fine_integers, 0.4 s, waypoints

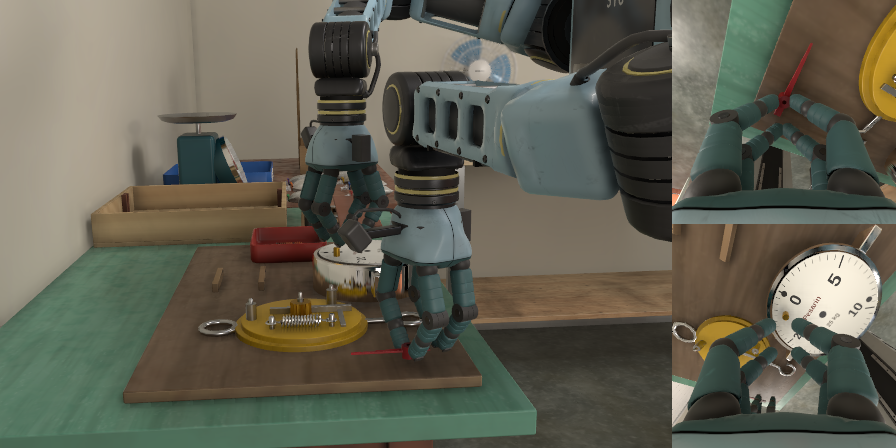R 401 -96 96, 1 1 -100, -89 -46 -1, 15, tips 19 -16 131, 19 16 131, -19 16 131, -19 -16 131. L 342 130 36, 0 0 -100, 42 -91 0, 8, tips 19 12 130, 19 -12 130, -19 -7 131, -19 4 131. Base. Camera 472 781 290, -7 -98 -21, -100 7 -2
40137,-9576,9566,-26750,16297,-40,1497,1853,-1565,13118,1857,1552,13115,-1857,1607,13112,-1857,-1572,13109,34178,12972,3630,30638,6793,44,789,1892,1208,13049,1857,-1201,13013,-1857,-690,13061,-1857,422,13076,0,0,0

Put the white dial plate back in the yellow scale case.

39960,-9740,7461,-26662,16602,-2,1522,1853,-1585,13124,1857,1583,13125,-1857,1624,13120,-1857,-1611,13121,34193,12989,3627,30631,6791,43,0,1892,399,12753,1857,48,12449,-1857,536,12444,-1857,-864,12388,-20,-12,-1
